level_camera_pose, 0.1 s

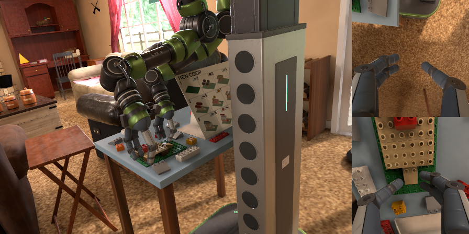R -94 410 945, -10 99 -3, -61 -4 79, 31, tips 0 -23 143, 12 26 146, -12 26 146. L -130 322 629, 0 100 0, 65 -1 -76, 42, tips 0 30 145, 12 -29 146, -12 -29 147. Base. Camera 462, -4 33 94, 99 13 0
R477602486490599497439496579031t500500500i500500500m500500500 L467580407500600500565499424042t500500500i500500500m500500500 B500500500

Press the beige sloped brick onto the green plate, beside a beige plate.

R478603488499600500439499579036t500496501i500501500m500501500 L467581407500600499565499424042t500499499i500500499
